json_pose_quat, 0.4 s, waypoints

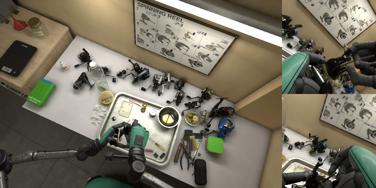R 524 11 216, 27 35 -90, 96 0 28, 4, tips 17 33 107, 18 61 108, 6 43 74, -10 41 66, -21 39 59. L 497 15 173, 20 -98 -5, -98 -20 -1, 75, tips 14 -1 125, 23 -94 125, 5 -88 125, -10 -43 54, -22 -42 50. Base. Camera 399 -78 1039, 34 12 -93, 35 -94 0
{"right": {"position": [0.524, 0.011, 0.216], "rotation": [0.023, -0.672, -0.706, -0.222], "gripper": 0.004, "thumb": [0.017, 0.033, 0.107], "index": [0.018, 0.061, 0.108], "middle": [0.006, 0.043, 0.074], "ring": [-0.010, 0.041, 0.066], "little": [-0.021, 0.039, 0.059]}, "left": {"position": [0.497, 0.015, 0.173], "rotation": [0.433, 0.560, -0.461, 0.536], "gripper": 0.075, "thumb": [0.014, -0.001, 0.125], "index": [0.023, -0.094, 0.125], "middle": [0.005, -0.088, 0.125], "ring": [-0.010, -0.043, 0.054], "little": [-0.022, -0.042, 0.050]}, "base": [0.000, 0.000, 0.000]}

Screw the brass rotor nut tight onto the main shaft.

{"right": {"position": [0.527, -0.003, 0.247], "rotation": [0.033, -0.623, -0.751, -0.217], "ring": [-0.010, 0.041, 0.065]}, "left": {"position": [0.497, 0.015, 0.174], "rotation": [0.431, 0.560, -0.461, 0.537], "gripper": 0.060, "thumb": [0.019, -0.040, 0.121], "index": [0.021, -0.065, 0.124], "middle": [0.004, -0.079, 0.125], "ring": [-0.010, -0.043, 0.056], "little": [-0.021, -0.042, 0.051]}}
